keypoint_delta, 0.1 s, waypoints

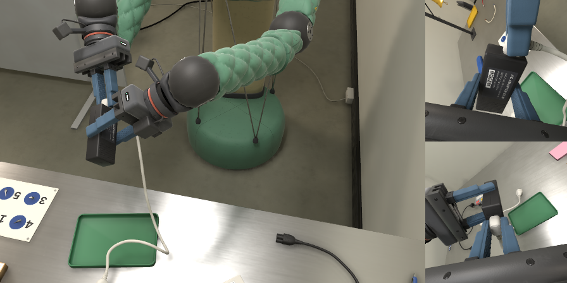R -205 557 582, 15 52 -84, -88 46 13, 17. L -202 574 511, -83 54 -11, 50 82 29, 48. Camera 855, 1 76 65, 100 -1 0

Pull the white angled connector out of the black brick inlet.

R500497509484508502513493498 L501499500494493497504509503
